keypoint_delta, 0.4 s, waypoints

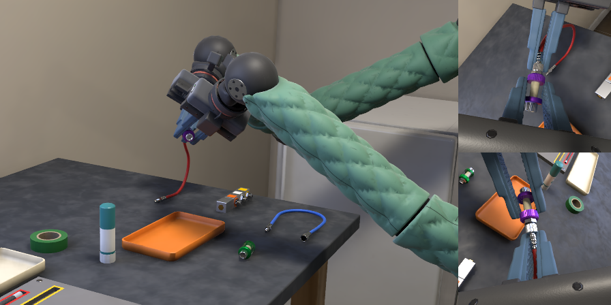R -74 346 1413, -26 61 -75, -85 -51 -12, 7. L -61 334 1369, -51 61 61, 82 57 11, 21. Camera 1352, 1 26 97, 100 -4 0

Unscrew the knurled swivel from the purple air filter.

R539563506400372484442359491 L499503502481489496515512501
